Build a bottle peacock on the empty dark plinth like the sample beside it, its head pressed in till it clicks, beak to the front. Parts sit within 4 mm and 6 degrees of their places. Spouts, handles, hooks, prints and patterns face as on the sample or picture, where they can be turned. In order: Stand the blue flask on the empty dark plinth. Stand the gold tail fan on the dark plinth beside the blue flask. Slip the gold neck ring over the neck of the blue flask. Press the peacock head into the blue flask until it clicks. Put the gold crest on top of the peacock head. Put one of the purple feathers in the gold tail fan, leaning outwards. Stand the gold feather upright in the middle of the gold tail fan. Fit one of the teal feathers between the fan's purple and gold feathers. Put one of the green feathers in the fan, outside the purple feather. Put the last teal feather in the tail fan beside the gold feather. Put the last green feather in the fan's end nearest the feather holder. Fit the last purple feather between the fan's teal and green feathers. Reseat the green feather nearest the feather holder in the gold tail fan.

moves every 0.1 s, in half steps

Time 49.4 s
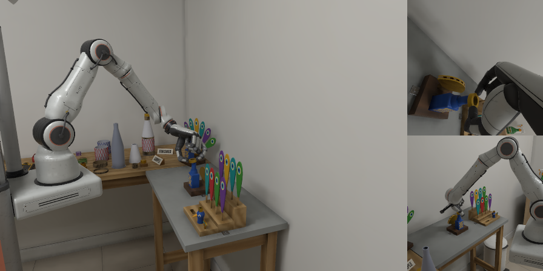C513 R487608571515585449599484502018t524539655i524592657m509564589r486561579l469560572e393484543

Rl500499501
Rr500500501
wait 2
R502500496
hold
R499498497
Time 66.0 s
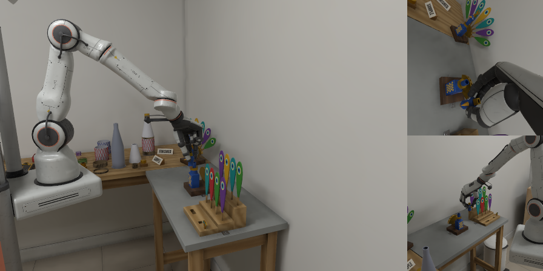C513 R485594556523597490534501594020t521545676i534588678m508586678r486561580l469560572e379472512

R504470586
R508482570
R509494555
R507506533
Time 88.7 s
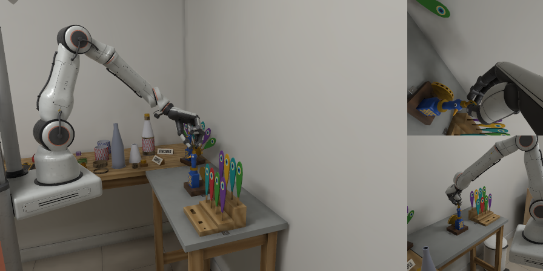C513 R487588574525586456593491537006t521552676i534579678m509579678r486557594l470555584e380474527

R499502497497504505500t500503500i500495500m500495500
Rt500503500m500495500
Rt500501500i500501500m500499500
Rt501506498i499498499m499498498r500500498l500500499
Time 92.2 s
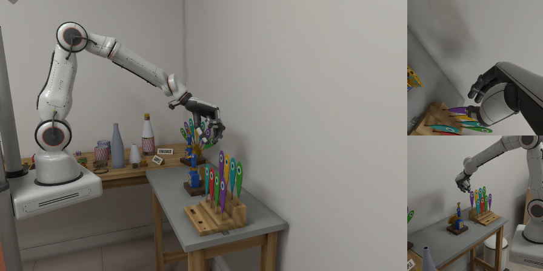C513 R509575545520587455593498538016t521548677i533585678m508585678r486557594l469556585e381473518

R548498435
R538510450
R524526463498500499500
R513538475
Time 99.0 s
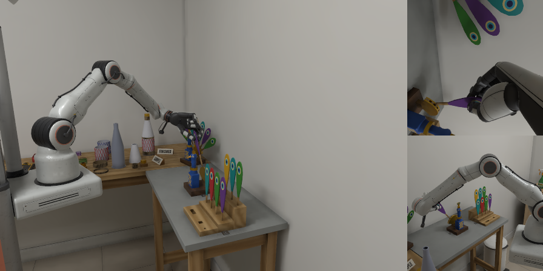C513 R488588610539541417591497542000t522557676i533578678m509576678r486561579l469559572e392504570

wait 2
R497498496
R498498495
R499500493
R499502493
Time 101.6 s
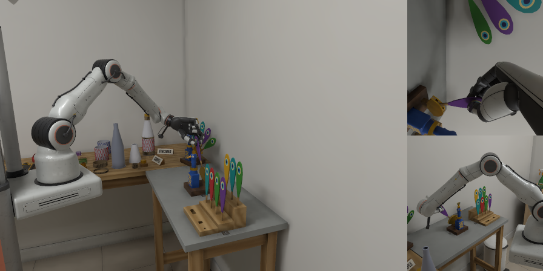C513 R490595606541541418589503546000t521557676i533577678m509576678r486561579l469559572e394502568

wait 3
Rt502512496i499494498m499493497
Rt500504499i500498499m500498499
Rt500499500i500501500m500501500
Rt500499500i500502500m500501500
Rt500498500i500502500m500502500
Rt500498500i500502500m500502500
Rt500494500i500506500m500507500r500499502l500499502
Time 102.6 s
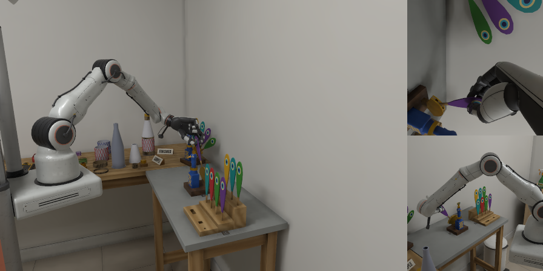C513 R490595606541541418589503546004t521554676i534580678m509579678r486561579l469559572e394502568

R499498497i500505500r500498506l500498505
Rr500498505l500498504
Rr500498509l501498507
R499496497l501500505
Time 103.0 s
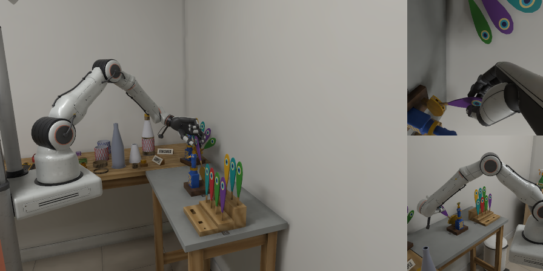C513 R490595606541541418589503546015t521549676i534585678m509585678r486559585l469557577e394502568

R498490499r500499506
R497482501r500500503l501500502
R498468504r500500503l500500502
R498454504
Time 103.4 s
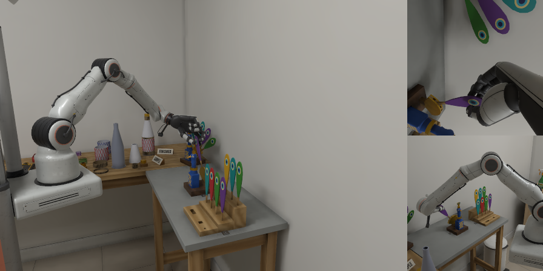C513 R490592606541541418589503546015t521548676i534585678m509585678r486557592l470557582e393501567

R497444501502502501500l500499502
R501444494
R509450475504500502500l501499501
R517464455507502504500
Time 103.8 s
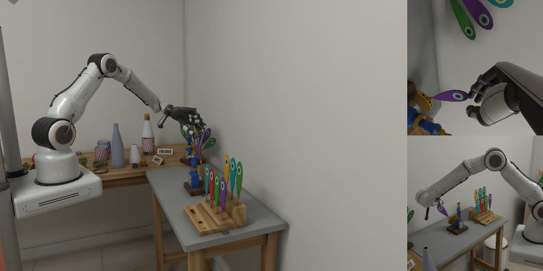C513 R490580605540542419589503546015t521548676i534585678m509585678r486557594l469556584e391495562

R527474433512502504500
R533484416512502504500
R537488404513504505500
R537490404513504505500
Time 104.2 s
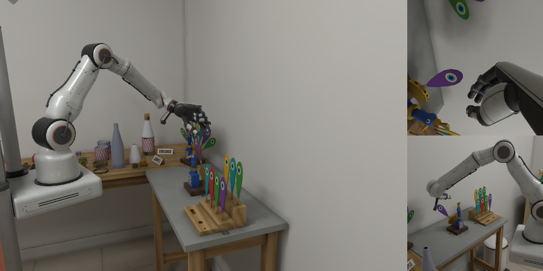C513 R497576588537551422590502544015t521548676i534585678m509585678r486557594l470555585e391486549

R537492404513502505500
R535492403513502505500
R535490403513502505500
R536490406513502505500
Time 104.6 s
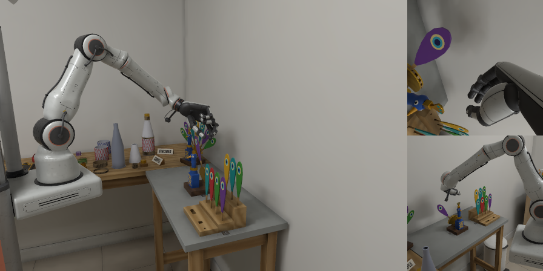C513 R505575568534560427590501543015t521548676i534585678m509585678r486557594l470555585e389480536

R537492404513502505500
R537492404513504505500
R535490405513504505500
R535490403513502505500
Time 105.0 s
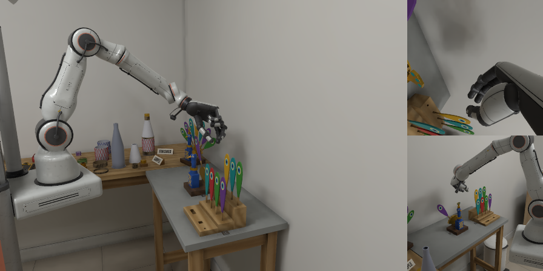C513 R512575547529568433591501541015t521548676i534585678m509585678r486557594l470555585e388476525

R535492405514502503500
R534496411512502502500
R529504425510502503500
R523516440508502502500
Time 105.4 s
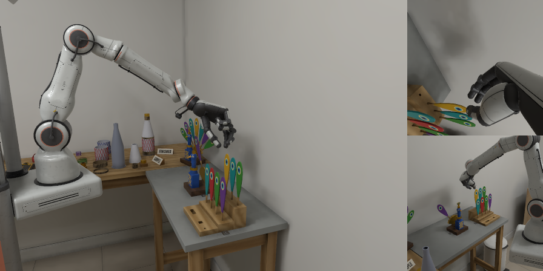C513 R520575528526575440592500539015t521548676i534585678m509585678r486557594l470555585e388475518

R515530458
R507542474
R504548484500500500500
R503548490
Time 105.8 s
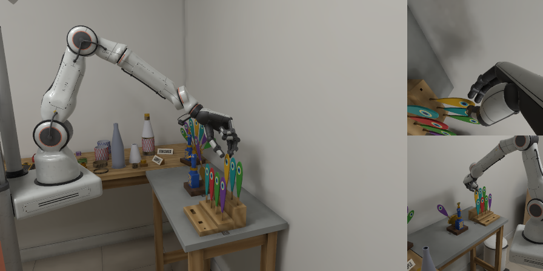C513 R522582522525577441592500539015t521548676i534585678m509585678r486557594l470555585e392477518

R502544492
R501536494
R498524495
R497514496
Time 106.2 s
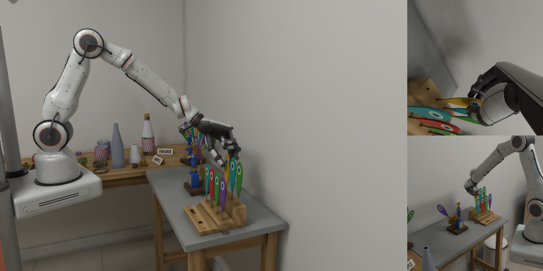C513 R523592520525577441592500539015t521548676i534585678m509585678r486557594l470555585e397479518

hold
hold
hold
R498498499
Rt500503500i500497500m500496500
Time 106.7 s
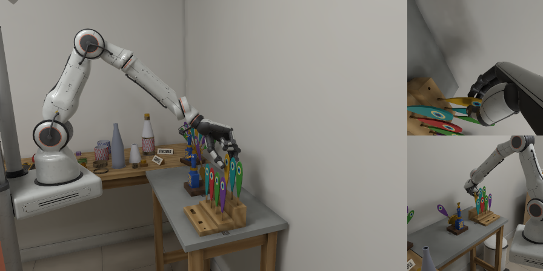C513 R523593520525577441592500539015t521548676i534585678m509585678r486557594l470555585e397479519

Rt500505500i500496500m500495500
Ri500495500m500495500
Rt500504500i500495500m500495500
Rt500504500i500495500m500495500
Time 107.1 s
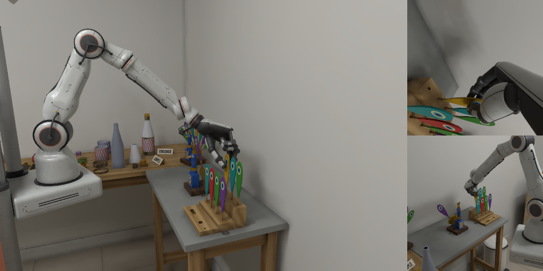C513 R523593520525577441592500539003t521554677i534579678m509578678r486557594l470555585e397479519

Rt500504500i500495500m500495500
R498496499t500499500i500495500m500499500
R498492499t501507498i499497499m500497498r500500499l500500499
R498486499t502516494i498495497m500494496r500500496l501500496
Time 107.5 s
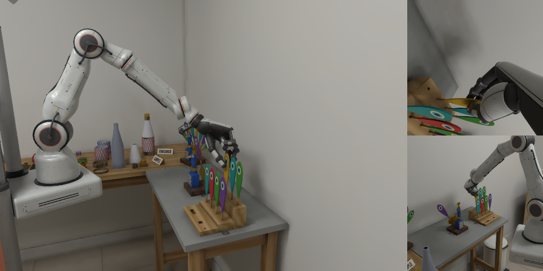C513 R523592520525577441592500539001t521554677i534576678m509576678r486557593l470556584e397479518

R498476499t503522492i498494496m499491495
R498466499t502520493i498492497r500500496l501501496
R498458499i498490497m499491496r500500496l501501496
R496452503r500500496
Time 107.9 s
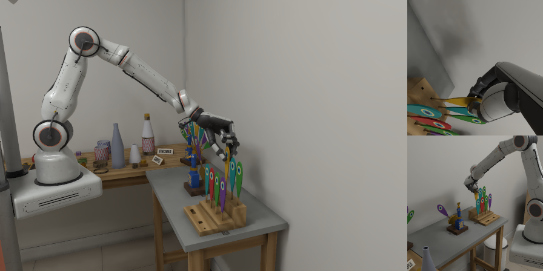C513 R523584520525577441592499539000t521556676i533577678m509576678r486557588l470557578e394477517

R492456511r500501496l500501497
R488460527i498491496r500501496l500501497
R479470548
R472476566501500498500r499501496l500501497
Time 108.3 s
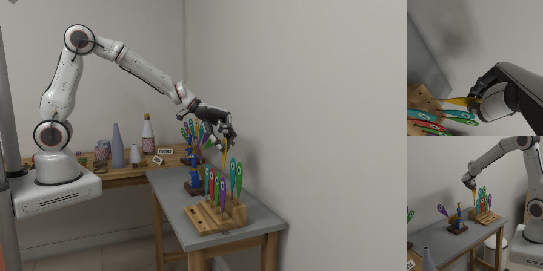C513 R520577528526577441592499539000t521556676i533576678m509576678r486558583l470558575e389475518

R466484581
R463488591
R462488593r500502498l500501499
R462490593502500501500
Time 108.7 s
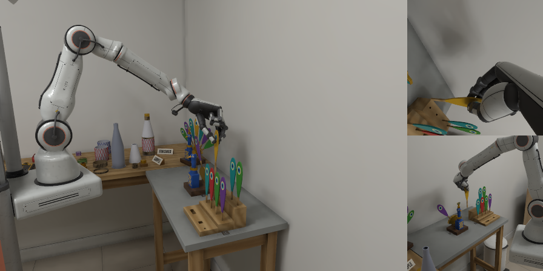C513 R512574548527577441592498539000t521556676i533576678m509576678r486559580l469559573e386475522

R462490593
R463490591
R464490589
R465494583
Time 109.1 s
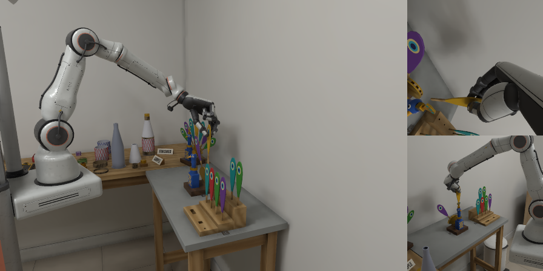C513 R504572569527577442592498539000t521556676i533576678m509576678r486560580l469559573e386476529

R471502568
R479510548503500499500
R488518527
R494518511
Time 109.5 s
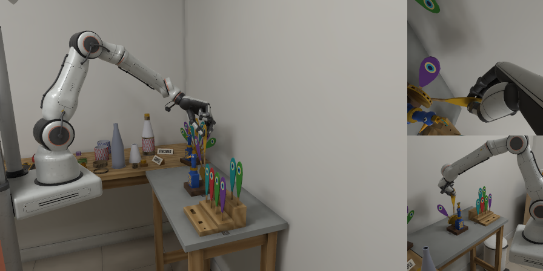C513 R501575579527577442592497539000t521556676i533576678m509576678r486560580l469559573e387478534

R499516502
R498510499
R499504497
hold
hold
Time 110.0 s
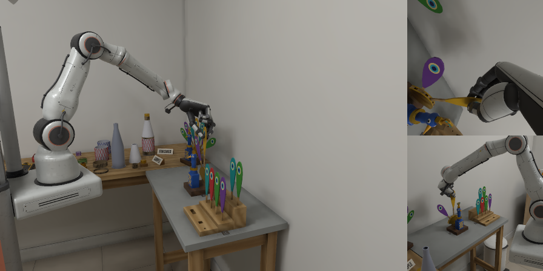C513 R501577579527577443592497539000t521556676i533576678m509576678r486560580l469559573e388479535

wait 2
R502498496
R505500496
R505502496
R503502495
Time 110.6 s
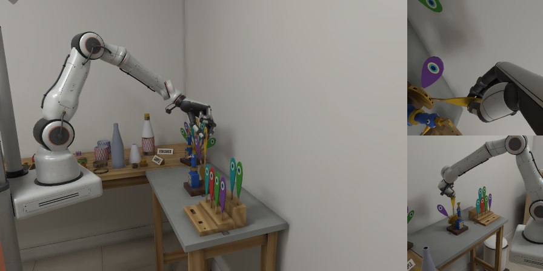C513 R502578579527577443592497539000t521556676i533576678m509576678r486560580l469559573e388479535

R500502496
R499504497
R499506497
R498508499
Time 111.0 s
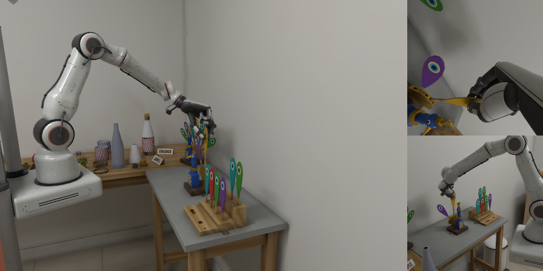C513 R502579578527577443592497539000t521556676i533576678m509576678r486560580l469559573e389479535

R496508500498498499500
R496510500499496497500
R493512501499496497500
R493514501499496497500
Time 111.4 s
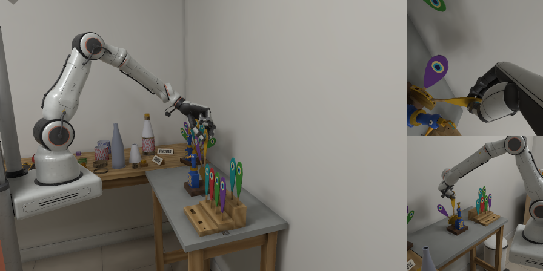C513 R502580579529577443591496541000t521556676i533576678m509576678r486560580l469559573e389479535

R493514501499496497500
R494514499498496499500
R496514498
R499514497
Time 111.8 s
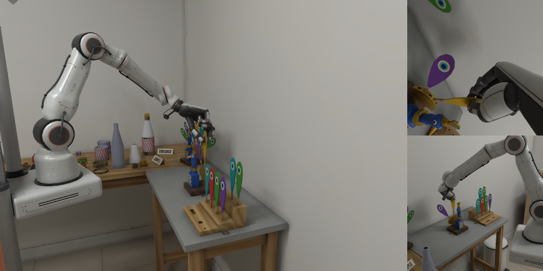C513 R501583579532575442590496543000t521556676i533576678m509576678r486560580l469559573e389479536

R499514497
R498514499
R498514499
R496514498
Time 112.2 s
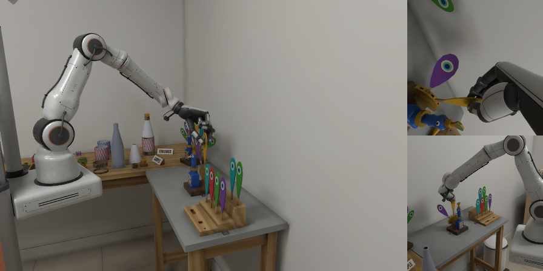C513 R501585579532575442590496543000t521556676i533576678m509576678r486560580l469559573e389480537

R499498497
R499498497500500500500
hold
hold
hold
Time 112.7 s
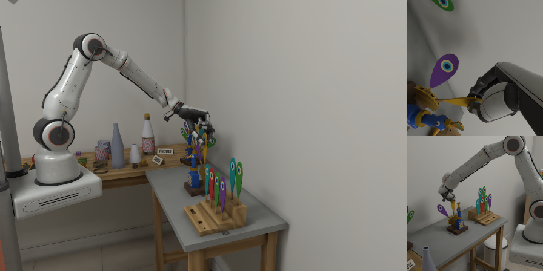C513 R501585579532575442590495543000t521556676i533576678m509576678r486560580l469559573e389480537

hold
Rt502517494i499492497r499501499
Rt501508498i499496499m500495498r500501500
Rt500499500i499500500m500501500r500499500
Ri499501500r500499500
Rt500499500i500502500m500502500
R497498496t500499500i500502500m500502500
Rt500497500i500503500m500503500
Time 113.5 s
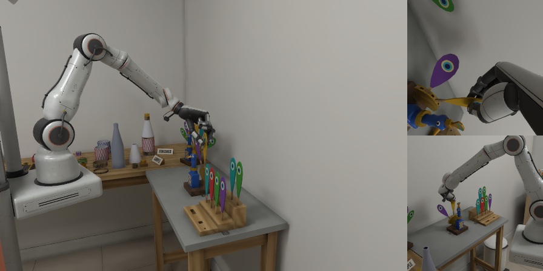C513 R501585579532575442590496543003t520554676i533578678m509578678r486559580l469559573e389480537

Rt501493500i500506500m500507500r500498503l500500503
Rt501495500r500498509l501497507
Ri501504500l500498504
Rl501498507
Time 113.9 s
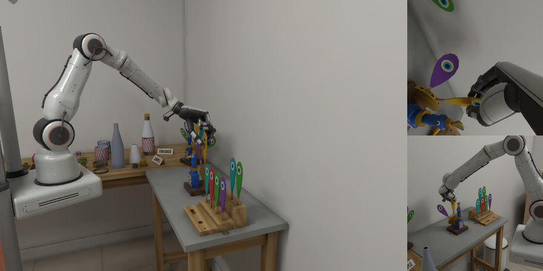C513 R501585579532575442590495543015t521548676i533584678m509585678r486557587l469557578e389480537

R499494497r500500503l501499506
R501488494r500500503
R502474488r500500503
R506460480r500500503
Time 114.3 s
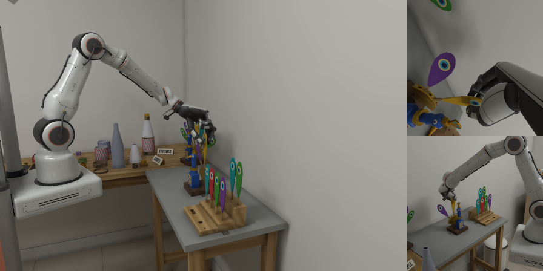C513 R501582578532575442590495543016t521548676i534585678m509586678r486557591l470556584e388479535

R510450473
R514446465
R516456452r500500501
R522468437500502500500
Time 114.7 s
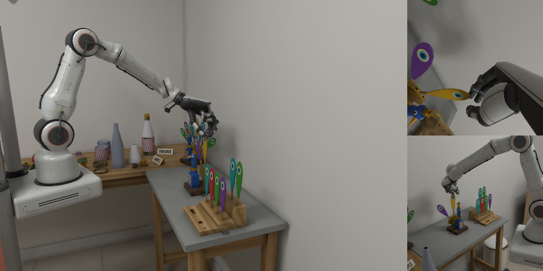C513 R504572571532575443590495544016t521548676i534585678m509586678r486557593l470556584e385476529

R530484423499502502500l500499501
R534494410499502502500
R535502403
R536504402502502501500
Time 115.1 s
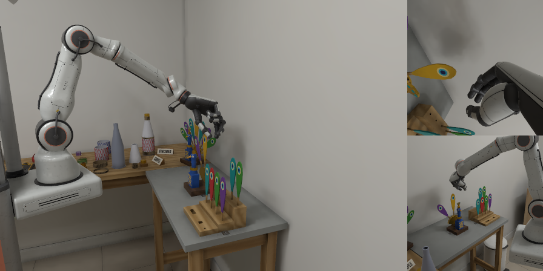C513 R511571552530576442591497542016t521548676i534585678m509586678r486557594l470555585e384475523

R536504402501504503500
R536504402
R538504403
R535504403500502500500
